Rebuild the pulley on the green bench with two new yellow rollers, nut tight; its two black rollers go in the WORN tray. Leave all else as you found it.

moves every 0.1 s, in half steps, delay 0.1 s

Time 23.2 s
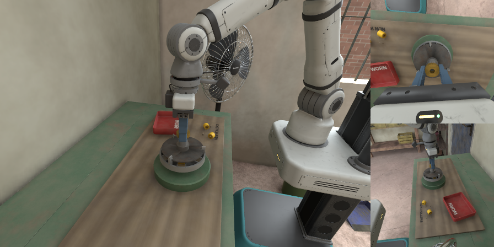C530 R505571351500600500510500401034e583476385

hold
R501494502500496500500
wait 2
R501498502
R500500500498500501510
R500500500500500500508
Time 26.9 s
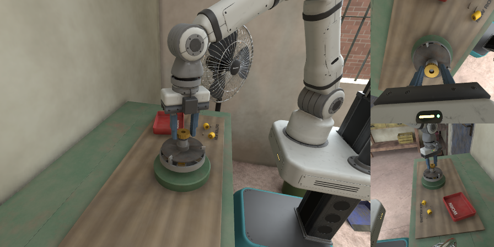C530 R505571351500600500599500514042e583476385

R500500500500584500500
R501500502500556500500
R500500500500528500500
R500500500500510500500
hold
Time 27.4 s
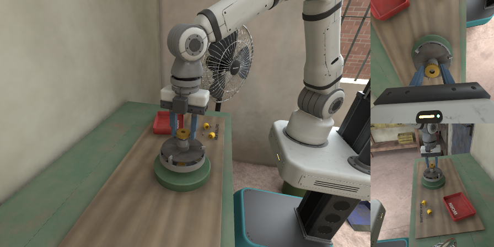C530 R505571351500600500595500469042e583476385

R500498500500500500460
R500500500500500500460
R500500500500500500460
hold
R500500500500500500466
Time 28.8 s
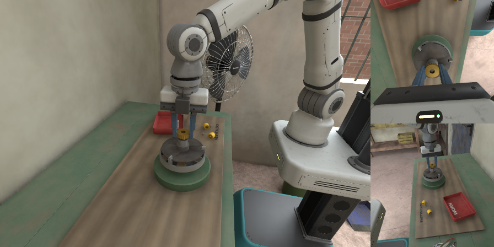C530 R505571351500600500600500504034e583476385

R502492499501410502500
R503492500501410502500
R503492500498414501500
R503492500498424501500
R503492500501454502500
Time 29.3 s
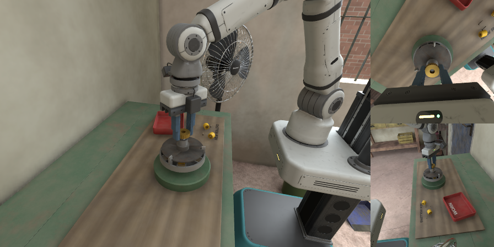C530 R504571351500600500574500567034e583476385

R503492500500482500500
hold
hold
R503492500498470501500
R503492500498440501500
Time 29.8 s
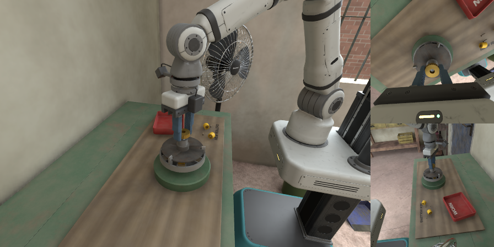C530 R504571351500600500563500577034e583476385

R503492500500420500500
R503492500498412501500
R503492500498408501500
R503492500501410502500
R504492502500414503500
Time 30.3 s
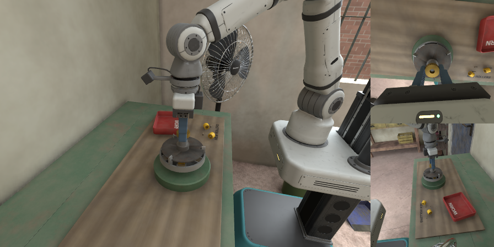C530 R504571351500600500495500600034e583476385

R504492502498424501500
R504492502500454500500
R504492502500482500500
hold
hold
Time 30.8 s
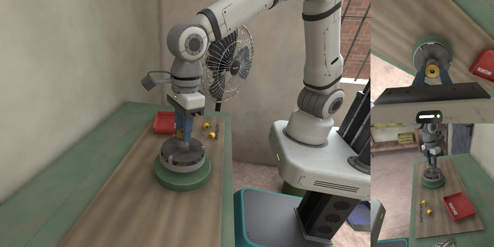C530 R504571351500600500453500588034e583475385

R502492503500470500500
R502492503500440500500
R502492503501420502500
R502492503501412502500
R502492503501408502500
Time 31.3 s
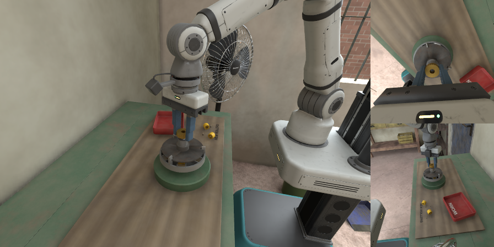C530 R504571351500600499421500561034e583476385

R502492503501410502500
R502492503501416502500
R502492503501426502500
R502492503501452502500
hold
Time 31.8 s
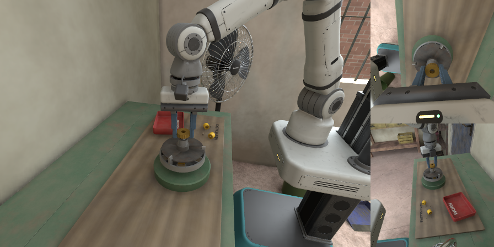C530 R505571351501600500400501491034e583476385

hold
hold
R501492504500466503500
R501492504500432503500
R501492504500410503500
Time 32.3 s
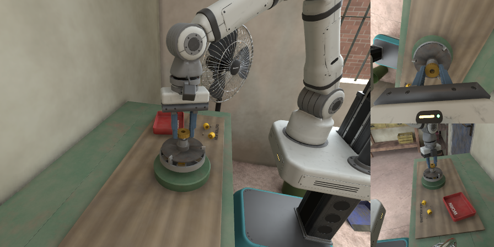C530 R505571351501600500405501468034e583476385

R500492503500404503500
R500492503501400504500
R500492503500398503500
R500492503500398503500
R500492503500400503500
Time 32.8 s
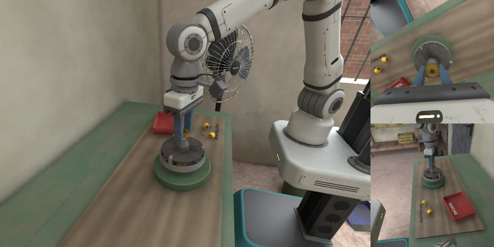C530 R505571351501600500464501407034e583476385

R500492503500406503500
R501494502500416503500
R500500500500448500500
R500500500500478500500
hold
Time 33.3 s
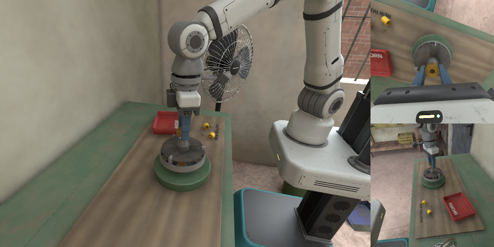C530 R505570351500600500520500402034e584475385

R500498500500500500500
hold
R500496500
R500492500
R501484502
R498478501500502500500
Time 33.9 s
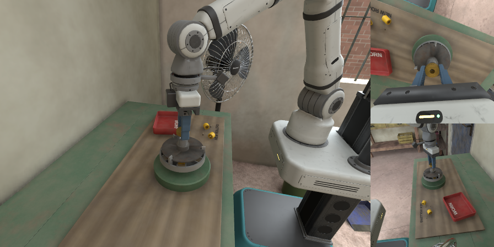C530 R505569351500600500521500402034e583475385

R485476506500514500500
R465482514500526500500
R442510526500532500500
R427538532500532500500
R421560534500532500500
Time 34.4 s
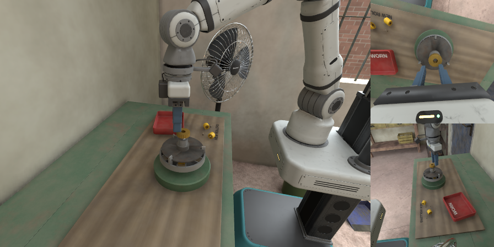C530 R498566354500600500506500400028e580477386

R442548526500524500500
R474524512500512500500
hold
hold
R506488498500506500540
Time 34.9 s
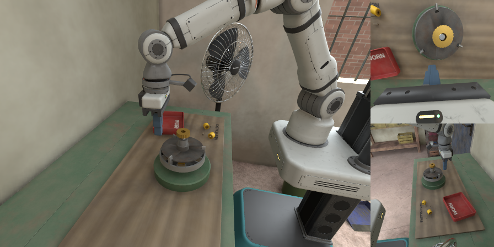C530 R487575359500600500489500401000e570484386

R515474494500512500540
R530456487500514500540
R546450481500514500540
R559446476500516500535
R564448472500516500500
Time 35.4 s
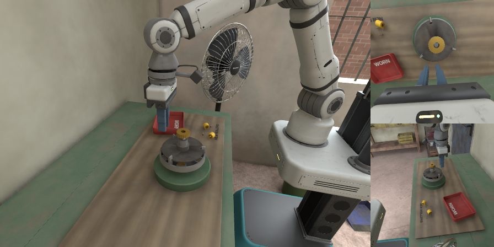C530 R492568356500600500481500402022e575480386

R558464474500514500500
R546484481502514499500
R524504489
R509514496
R502516499
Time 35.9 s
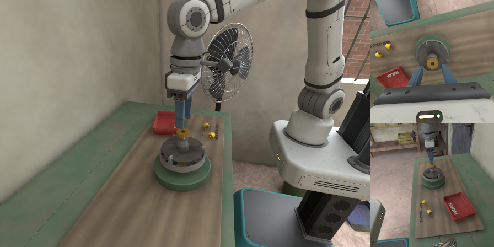C530 R505561351500600500469500405048e586474386

R500510500
hold
hold
hold
R500506500
R498514501498500501500
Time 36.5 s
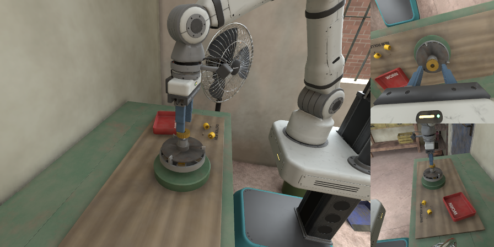C530 R505563351500600500469500405048e585474386

R498524501
R498530501
R499530498
R500524500
R500514500
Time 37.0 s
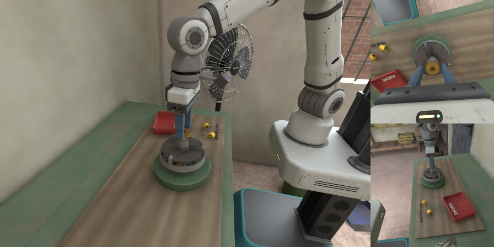C530 R504570351500600500469500405048e583475385

R500506500
R500502500
R502500499500500500460
R502500499500500500460
R500500500500500500460
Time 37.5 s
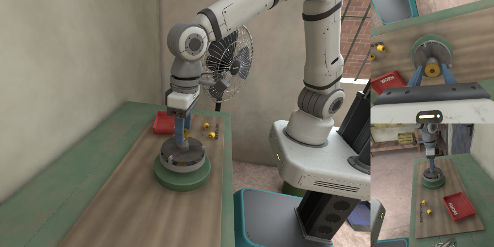C530 R505571351500600500469500405047e583476385

R500500500500500500460
R500498500500500500465
hold
hold
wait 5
R500496500500478500500
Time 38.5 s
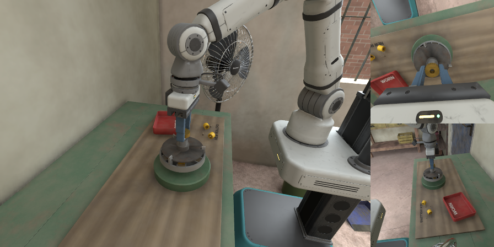C530 R505571351500600500469500405034e583476385

R500494500500454500500
R500492500500442500500
R500490500500444500500
R501492502500460500500
hold
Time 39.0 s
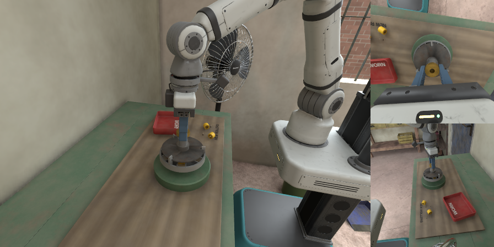C530 R504570351500600500506500400034e583476385

R500500500
R500500500500500500500
hold
hold
R500494500
R500490500
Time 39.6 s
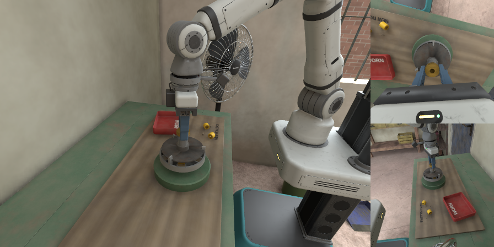C530 R505570351500600500510500401034e583475385

R500484500
R498480501500502500500
R485478506500514500500
R466482515500524500500
R444508525500532500500
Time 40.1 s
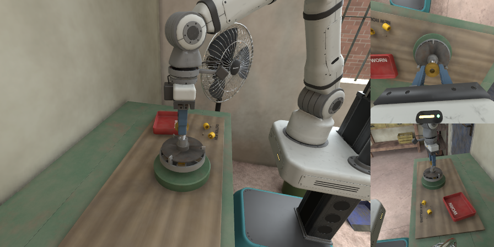C530 R503566352500600500504500400034e584475386

R427536532500532500500
R421560534500532500500
R422566533500532500500
R430570530500534500500
R433574528501534502500
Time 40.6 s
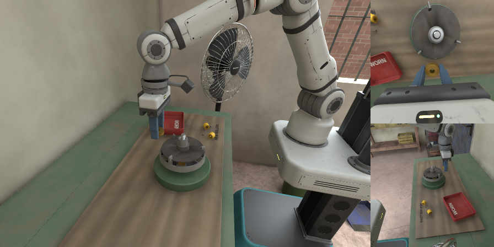C530 R483579360501600500472500404034e565487386

R439578526501532502500
R448576521500532503500
R465566516498532501500
R480552510500530500500
R492538503500520500500
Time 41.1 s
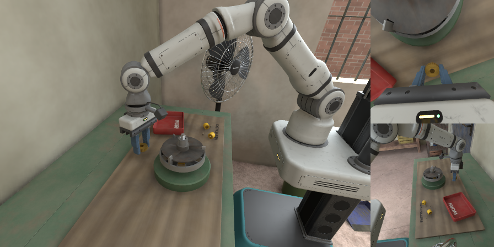C530 R471596365500600500449500414034e554498386

R497526500
R500514500
R500506500500500500512
hold
hold
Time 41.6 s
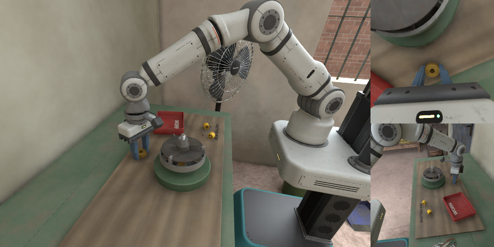C530 R471601365500600500443500418039e552502386

hold
R503500500
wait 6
R500502500
hold
hold
R500492500
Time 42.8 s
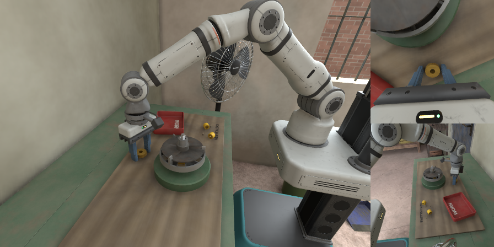C530 R471601365500600500443500418046e552502386

R500482500
R500464500
R504450499500502500500
R515436494500514500500
R530432487500526500500
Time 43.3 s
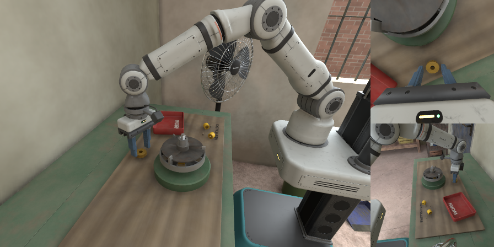C530 R471595365500600500443500418046e554499386

R547432480500534500500
R556434475500536500500
R562436473500536500500
R565440474500534500500
R567446472499534498500
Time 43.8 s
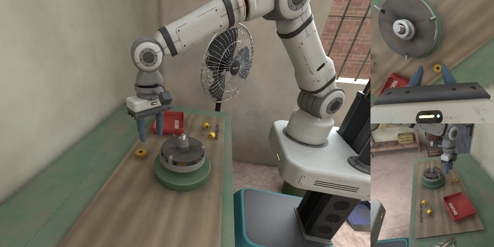C530 R483578360499600500422500437046e566487386

R568448471499536498500
R566456471499536498500
R562464473500534500500
R552484479502534499500
R540500483500534497500
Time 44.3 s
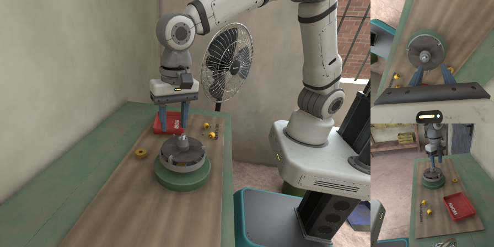C530 R501565353499600500406499467046e583475386

R521514492499522498500
R508518497
R502514499
R499508498
hold
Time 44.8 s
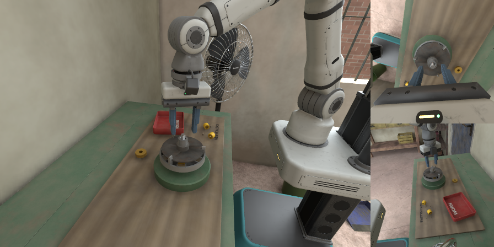C530 R505568351500600500402500479046e584475386

hold
R500500500
hold
R500502500
R500510500
R501522502
R501534502502498499500
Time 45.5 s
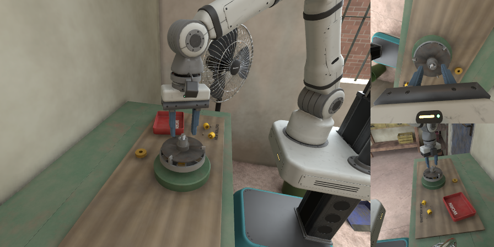C530 R505571351500600500402500479046e583475385

R500540500
R499538498
R500532500
R501520502
R501510502
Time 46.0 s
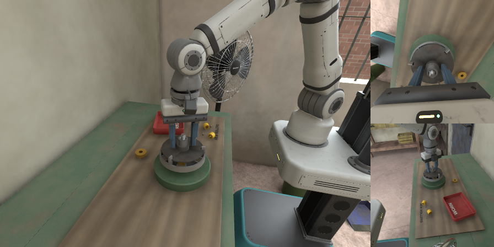C530 R505579351500600500402500478046e580477384

R500504500
hold
hold
R500498500498500501460
R500498500498500501460
R500498500500500500460
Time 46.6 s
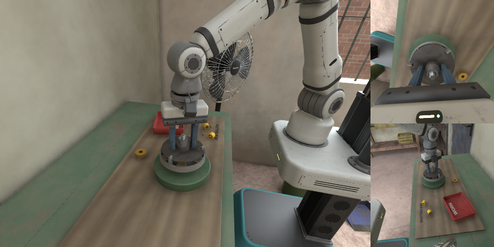C530 R505580351500600500402500478046e580478384

R500500500500500500463
hold
hold
hold
hold
hold
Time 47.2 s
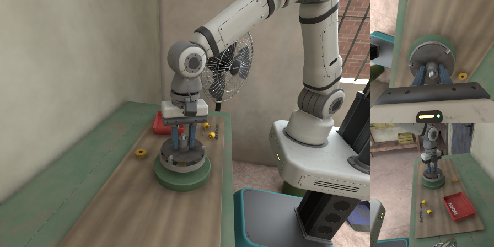C530 R505580351500600500402500478034e580477384

hold
R500490500
R502478499
R500460500
R500446500
R500432500
R499422496500502500500
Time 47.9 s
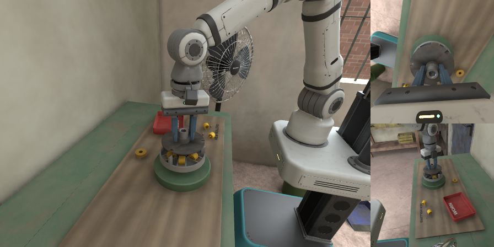C530 R505572351500600500402500478034e582476385

R494434472500510500500
R487458442500518500500
R480496420502524499500
R478522414500524500500
R478542414500524500500
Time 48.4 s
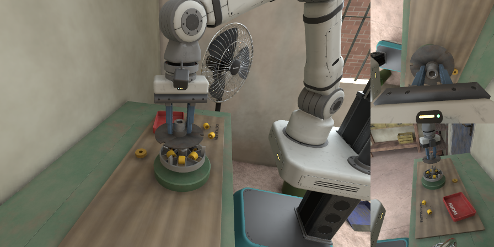C530 R501563337500600501400500493034e580479379

R479550418498524501500
R480556423499524498500
R482560429497524500500
R484570435498524501500
R487574442500524500500
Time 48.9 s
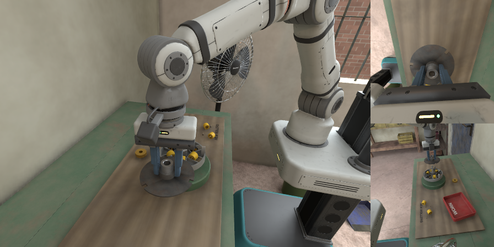C530 R496579317500600500401500515034e570492366

R490572460500526500500
R493566478500524500500
R498556491498514501500
R500548497
R501538502
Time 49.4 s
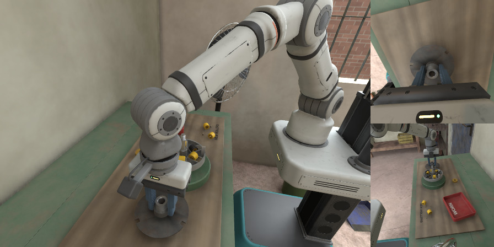C530 R494595311500600500404500530034e565500360

R501524502
R500512500
R500508500500500500512
hold
hold
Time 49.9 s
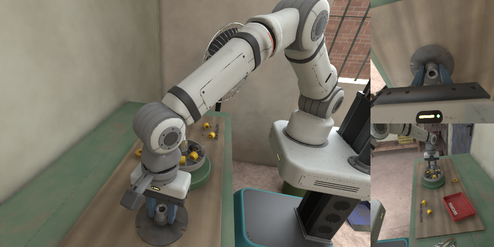C530 R494600311500600500404500530045e563502359

hold
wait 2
R500488500
R501476502
R500454500
R502438503500502500477
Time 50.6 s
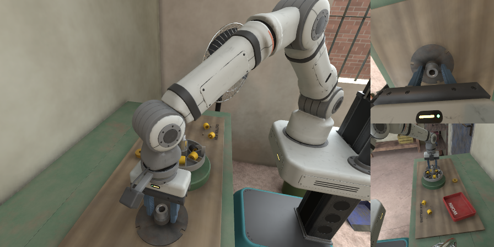C530 R494597311500600500404500530046e564501360

R509420518500516500500
R518412541500528500500
R525416564500536500500
R532430576502536499500
R534442585502536499500
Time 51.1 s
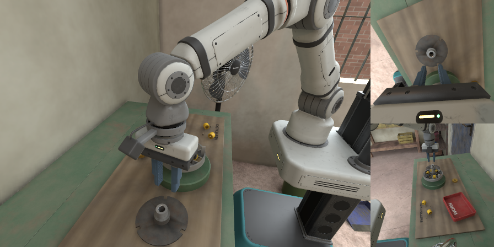C530 R497579319500600500411500545025e571490367

R537450590500536500500
R539458596500538500500
R542470596502538499500
R538490591502536499500
R534510585500536500500
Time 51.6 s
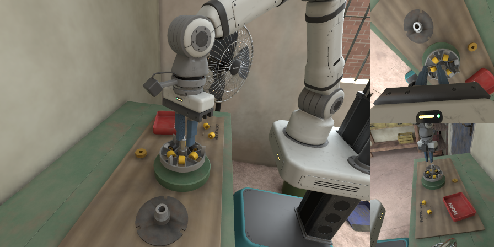C530 R508567344500600500433500574023e587474384

R524530559500536500500
R514542532500534497500
R506540511500522497500
R501528504
R501514502
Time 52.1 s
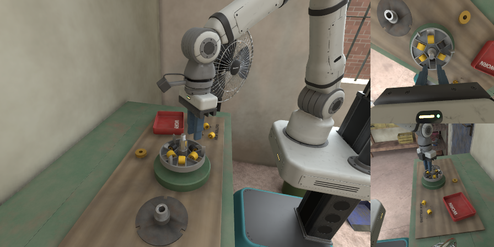C530 R512574355500600500453501588023e588472388

R499508498
hold
R500500500
hold
hold
R500506500
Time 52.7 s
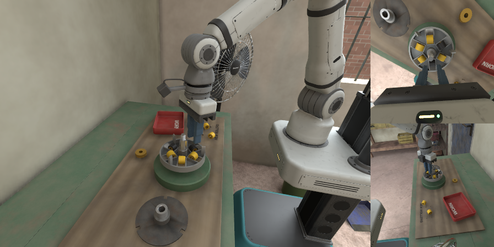C530 R512576355500600500454500589023e587473387

R500514500501502502500
R500526500
R500530500500500500500
R500528500
R500522500
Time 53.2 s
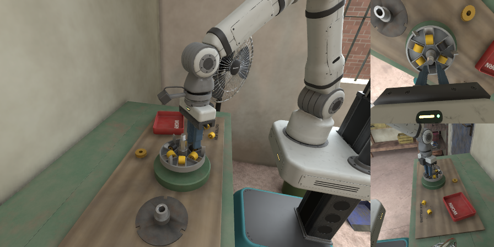C530 R512582355500600500454500589023e585474386

R500514500
R500508500
hold
hold
R500500500500500500489
hold
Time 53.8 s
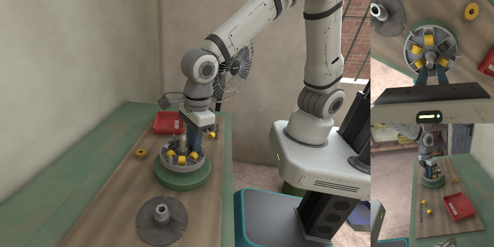C530 R512584355500600500454500589023e584475386

hold
hold
hold
R502500499500500500493
R502500499500500500504
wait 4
R500488500
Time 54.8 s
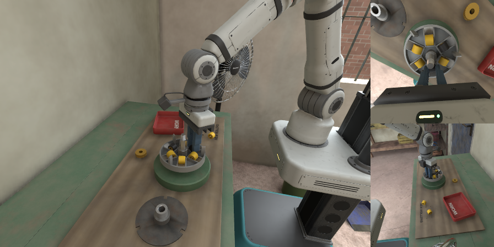C530 R512584355500600500454500589017e584475386

R500474500
R500454500
R498440507
R486440538500502500500
R471454574500506500500
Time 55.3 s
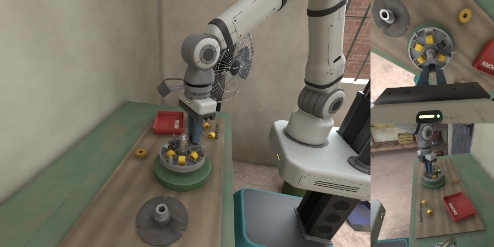C530 R512574356500600500454500589017e587473387

R460478600500508500500
R458498607
R458510607503506500500
R456516608503506500500
R458522607500508500500
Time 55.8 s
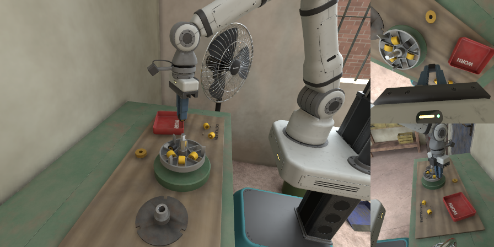C530 R501572384500600500460500591017e584473398

R459528606500506500500
R463534600501506502500
R466540591501506502500
R473542568501508502500
R482542543
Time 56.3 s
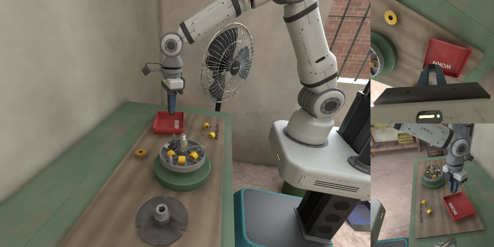C530 R492581408500600499465501594017e574478406

R493534520503504500500
R498524507500502500500
R500514500
R502508499
hold
